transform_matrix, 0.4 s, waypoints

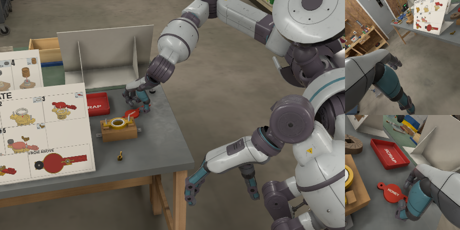R 735 -261 13, 2 -2 -100, 73 -68 2, 23, tips 24 28 133, 25 88 135, 9 54 93. L 480 496 264, 0 0 -100, -100 0 0, 119, tips 21 14 152, 30 -130 154, 6 -130 154. Base. Camera 606 1170 925, -1 -83 -55, -100 1 0
right matrix: 0.684 0.730 0.019 0.735 0.730 -0.683 -0.016 -0.261 0.001 0.024 -1.000 0.013; gripper: 0.023; thumb: 0.024 0.028 0.133; index: 0.025 0.088 0.135; middle: 0.009 0.054 0.093
left matrix: 0.000 -1.000 -0.001 0.480 -1.000 0.000 0.000 0.496 0.000 0.001 -1.000 0.264; gripper: 0.119; thumb: 0.021 0.014 0.152; index: 0.030 -0.130 0.154; middle: 0.006 -0.130 0.154
base: 0.000 0.000 0.000

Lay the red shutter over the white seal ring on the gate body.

right matrix: 0.683 0.730 0.021 0.735 0.730 -0.683 -0.015 -0.261 0.004 0.026 -1.000 -0.004; thumb: 0.024 0.027 0.133; index: 0.024 0.088 0.135
left matrix: 0.000 -1.000 0.001 0.480 -1.000 0.000 0.000 0.496 0.000 -0.001 -1.000 0.265
